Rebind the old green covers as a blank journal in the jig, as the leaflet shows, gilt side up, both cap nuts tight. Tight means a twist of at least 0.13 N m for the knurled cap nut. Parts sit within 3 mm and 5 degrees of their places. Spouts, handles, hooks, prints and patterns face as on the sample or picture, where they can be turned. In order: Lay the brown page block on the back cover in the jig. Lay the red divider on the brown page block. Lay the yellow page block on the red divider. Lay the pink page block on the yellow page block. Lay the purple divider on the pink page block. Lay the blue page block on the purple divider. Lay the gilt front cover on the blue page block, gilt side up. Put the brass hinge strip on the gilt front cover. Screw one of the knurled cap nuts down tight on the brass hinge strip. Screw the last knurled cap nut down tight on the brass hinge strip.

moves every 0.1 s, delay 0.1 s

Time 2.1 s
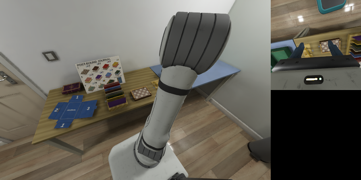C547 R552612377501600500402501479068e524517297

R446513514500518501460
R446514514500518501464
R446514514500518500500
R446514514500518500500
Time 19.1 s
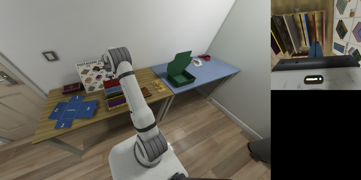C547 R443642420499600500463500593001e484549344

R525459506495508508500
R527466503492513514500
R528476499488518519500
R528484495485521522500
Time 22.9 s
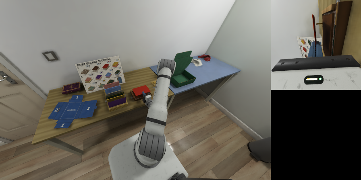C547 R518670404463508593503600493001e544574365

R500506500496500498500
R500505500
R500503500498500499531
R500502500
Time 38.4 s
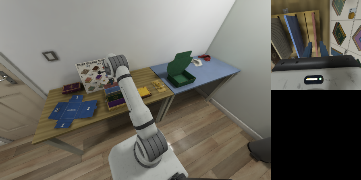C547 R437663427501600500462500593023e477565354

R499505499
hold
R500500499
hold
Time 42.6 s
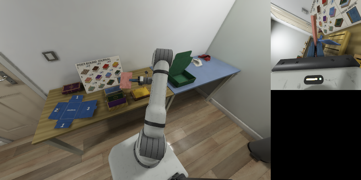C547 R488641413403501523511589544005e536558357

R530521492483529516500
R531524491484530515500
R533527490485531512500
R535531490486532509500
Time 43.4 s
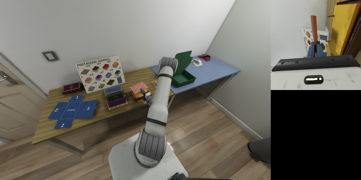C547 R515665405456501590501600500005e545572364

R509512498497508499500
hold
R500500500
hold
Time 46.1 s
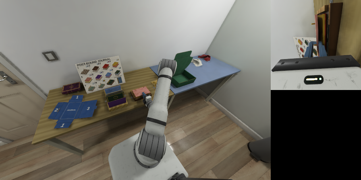C547 R519673400462514592505599487017e548574364

R501482483501492500500
R493471484502484499500
R484464485502476498500
R476464486503470494500
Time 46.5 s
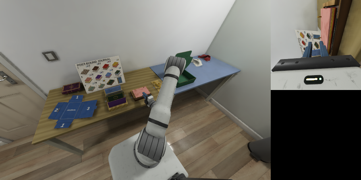C547 R516662394444512582509599491023e554562355

R472469486505467490500
R471476487505466486500
R471482487506466483500
R473487488507466481500
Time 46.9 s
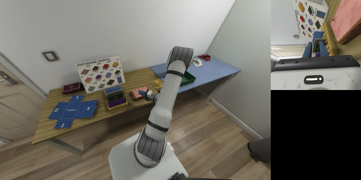C547 R506652388417520553526597504023e550550346

R475491489507468481500
R477493489508469480500
R478494489509470479500
R479496490510471478500
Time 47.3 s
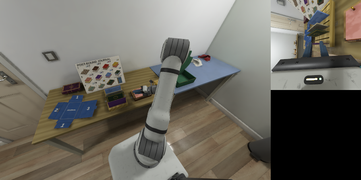C547 R494648383411545511546581536023e536538338

R480497491511471478500
R480498491512471479500
R481499491512471479500
R481501492513472479500
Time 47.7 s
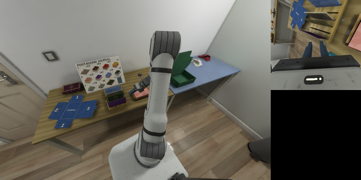C547 R486647379431572487546557568023e522531331

R481501493514472480500
R480502493514471481500
R480503494514471482500
R479504495515471483500
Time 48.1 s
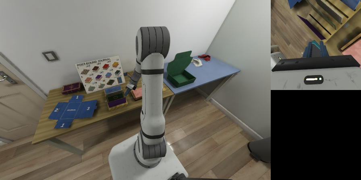C547 R477649376462591481523529593023e510528325

R477505495515470484500
R476508494515469485500
R475512494514470486500
R476517494512474489500
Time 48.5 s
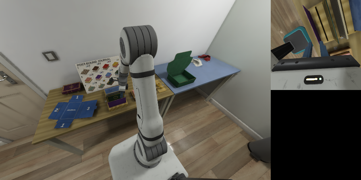C547 R467652374491599492483506598023e499527320

R479522494509479492500
R484524495505487495500
R489524496502494498500
R494519497
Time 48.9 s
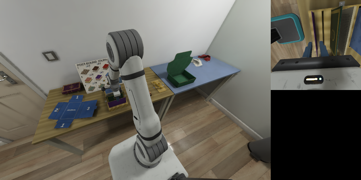C547 R460662372500600500463500593023e490530323

R497512498
R499505498500500500500
hold
R500500500
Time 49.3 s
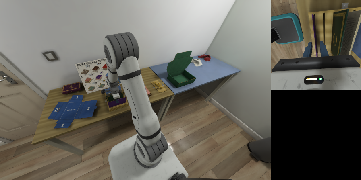C547 R459665371500600500462500593023e488532325

hold
R500500500500500500494
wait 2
R500499500500500500494
hold
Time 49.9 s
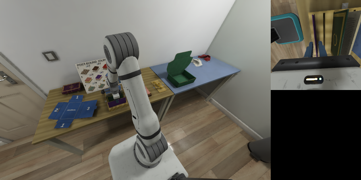C547 R459665371500600500462500593013e488532325

R500500500500500500496
hold
R500500500500500500497
hold
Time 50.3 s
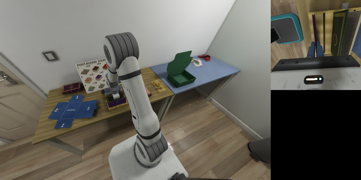C547 R459665371500600500462500593002e488532325

hold
R500499500
R500494500500500500497
R500487500500500500504
R501476500500500500490
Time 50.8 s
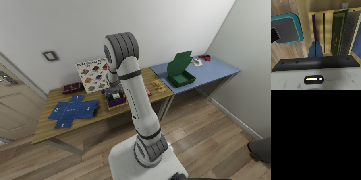C547 R459663371500600500462500593001e489531323

R502466500
R506458502
R511454505
R517454507499503502500
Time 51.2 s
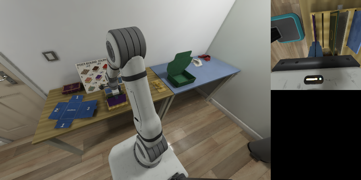C547 R460648372500600500462500593001e496524314

R523457508497508504500
R525466509493514508500
R525477510489521512500
R523489509486526515500
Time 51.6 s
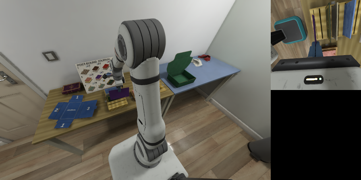C547 R468633375493600496473502596001e504521309

R522497508484528517500
R520502507482529519500
R518505508482529521500
R516508508482528522500
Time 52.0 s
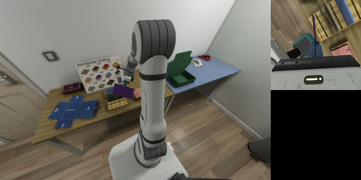C547 R479631379459589480514527595001e514524318

R515509507483527522500
R515510508483527523500
R515510509484527523500
R516511510484527523500
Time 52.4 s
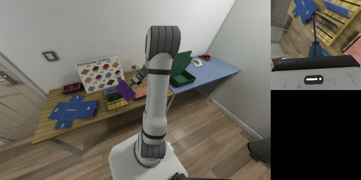C547 R485635382425564484534558574001e525530330

R516512510485528524500
R517513510486528524500
R518514511487529523500
R519516512487530522500
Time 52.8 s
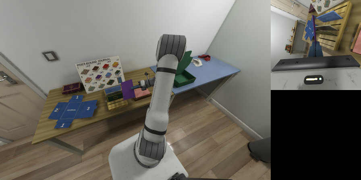C547 R492640387406533509533584543001e537540341

R521518512488530522500
R523521513489531520500
R525524513490533518500
R528528512491535515500
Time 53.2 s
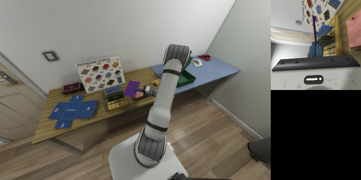C547 R500647392410511543520596518001e546550348

R531533511491536512500
R532535509493534509500
R529534506494530505500
R522527504496523501500
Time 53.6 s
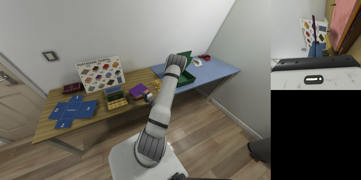C547 R515662396446504584504600498001e552570360

R514518502497515500500
R506509501499507500500
hold
R500500500
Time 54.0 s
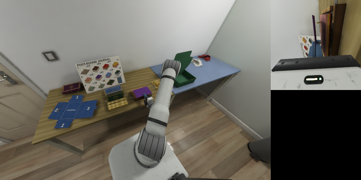C547 R520669397462507592502600494001e551575363

hold
hold
R499500503
R497500507
R495500511
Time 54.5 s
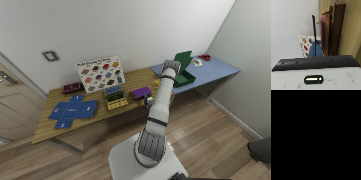C547 R520669398462507592502600494001e550575363

R495501513
R496502511500501500500
R497502508
R498502505
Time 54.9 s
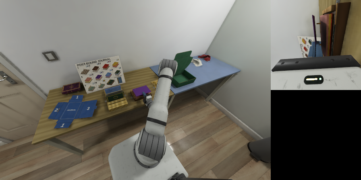C547 R518670403463507593502600494001e545575365

R499502502
R500503501499500499500
R500503500498500499500
R500503500497500499500
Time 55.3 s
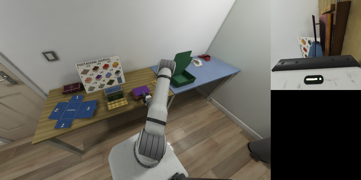C547 R518671404463508593503600493001e545575365

R499504500496500499500
R499503500496500499500
R500502500497500499512
hold
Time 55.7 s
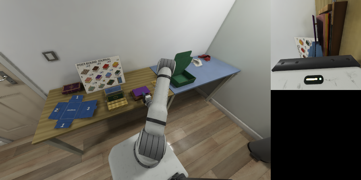C547 R518672404463513592504599488001e544573364

hold
R500500500
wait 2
R501500498
R502500494500500500503
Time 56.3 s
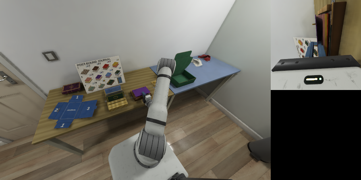C547 R518672404463514592505599487013e544573364

R504500489
R505498485500499500510
R504491484501496500500
R500485484502492500500
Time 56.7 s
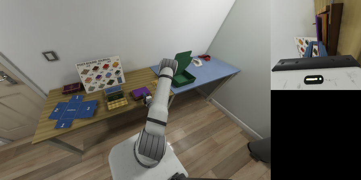C547 R519671399462513592505599488023e549572362

R491472490505484499500
R480464496507476498500
R472465502508470495500
R467470504509466492500
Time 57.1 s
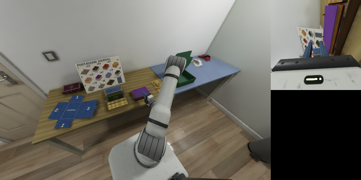C547 R514659396440508579509600497023e552561354

R465476505510465489500
R466482506511466486500
R468486506512468484500
R470489505512469483500
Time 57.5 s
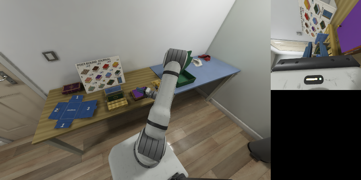C547 R499650398410512542523595520023e543552351

R471492505512470481500
R471494506513470480500
R472496506514471480500
R473498506514472479500
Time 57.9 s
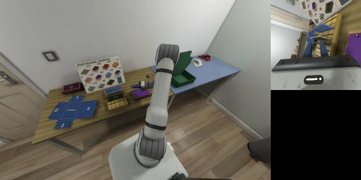C547 R487647400406535504532581550023e531547350

R473499507514473479500
R473499508515473479500
R473501509516474479500
R473501509517475479500
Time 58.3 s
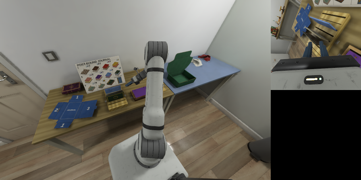C547 R475647404425563480527557578023e517545348

R472502510517475479500
R471504511518474479500
R470506511518474479500
R470507510519475479500
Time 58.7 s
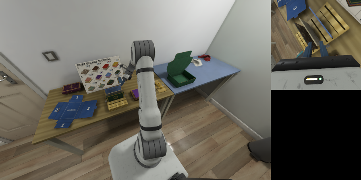C547 R463648408458588478507528596023e502544346

R469510509519475480500
R468513507517474482500
R471518503514478485500
R476523500511483488500
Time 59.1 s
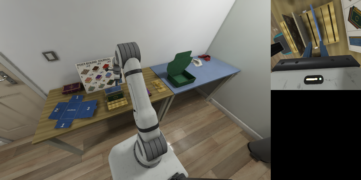C547 R450653412490599493474505597023e487547344

R483525498506490493500
R489525497502496497500
R495519498
R497512498
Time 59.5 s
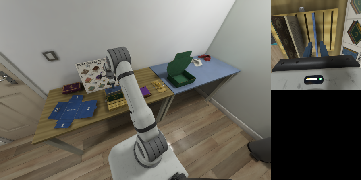C547 R443663411500600500462500593023e480552345

R499505499
hold
hold
hold
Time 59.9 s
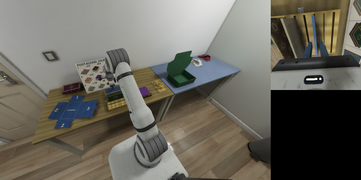C547 R442666411500600500463500593023e480552346

R500500500500500500494
hold
R500500500500500500494
R500499500500500500494
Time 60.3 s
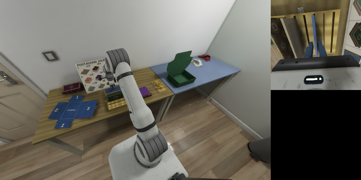C547 R442666411500600500463500593013e480552346

R500499500500500500495
hold
R500500499500500500497
hold
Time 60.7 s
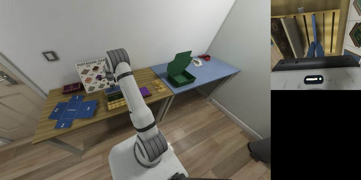C547 R442665411500600500463500593005e480552346

R500499500
R500495500
R500488500
R501478500500500500504
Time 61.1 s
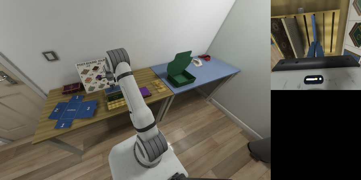C547 R442663411500600500463500593005e480551345

R502468500
R505460502
R509455504
R515454506500501501500
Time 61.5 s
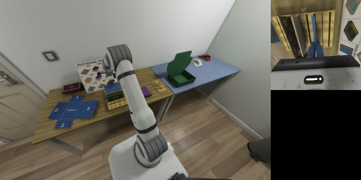C547 R444650411500600500463500593005e483547341

R520455507498503503500
R524459506495508508500
R526466504492514513500
R527475501488519518500
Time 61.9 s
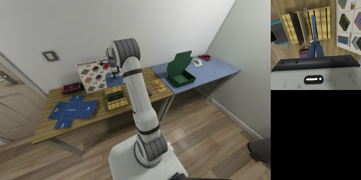C547 R454630414488599494474503596005e494539337

R527484498485522521500
R526493496483523523500
R524499494482522523500
R523502494481522524500
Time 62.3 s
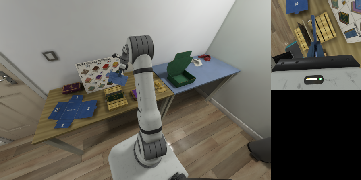C547 R465626412453586481502523597005e507538340

R522504494481522524500
R521506494481522524500
R521508494482522524500
R521510494482523524500
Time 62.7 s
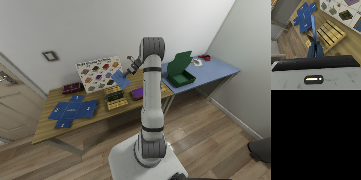C547 R474629410420558482519552583005e520541345

R521511495482523523500
R521511496483524523500
R522513497484525523500
R523514497484525522500
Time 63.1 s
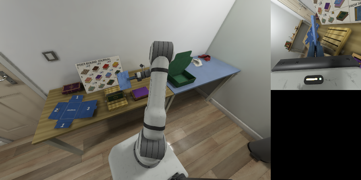C547 R482633408404528500522576562005e528545348

R524516497484526521500
R525519497485527520500
R527521497485528519500
R528524498485530517500
